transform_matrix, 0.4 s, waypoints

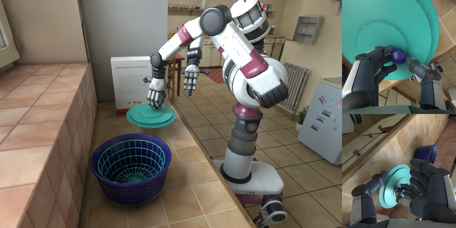R 358 -22 200, 11 73 -67, 10 66 74, 47, tips 0 -33 145, 23 31 147, 0 31 147, -23 31 147. L 525 21 131, 5 5 -100, -55 -83 -7, 26, tips 0 20 144, 23 -19 146, 0 -23 147, -23 -11 143. Camera 441 964 567, 1 -89 -46, -100 -3 2
right matrix: -0.988 0.102 0.114 0.358 0.153 0.661 0.735 -0.022 0.000 0.743 -0.669 0.200; gripper: 0.047; thumb: 0.000 -0.033 0.145; index: 0.023 0.031 0.147; middle: 0.000 0.031 0.147; ring: -0.023 0.031 0.147
left matrix: 0.836 -0.546 0.046 0.525 -0.548 -0.835 0.054 0.021 0.009 -0.071 -0.997 0.131; gripper: 0.026; thumb: 0.000 0.020 0.144; index: 0.023 -0.019 0.146; middle: 0.000 -0.023 0.147; ring: -0.023 -0.011 0.143

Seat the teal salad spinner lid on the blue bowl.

right matrix: -0.988 0.105 0.114 0.359 0.155 0.655 0.740 -0.022 0.003 0.748 -0.663 0.200; gripper: 0.046; middle: 0.000 0.031 0.146; ring: -0.023 0.032 0.147
left matrix: 0.836 -0.548 0.027 0.527 -0.548 -0.836 0.035 0.032 0.004 -0.044 -0.999 0.219; gripper: 0.011; thumb: 0.000 0.001 0.136; index: 0.023 -0.005 0.141; middle: 0.000 -0.003 0.140; ring: -0.023 -0.008 0.143
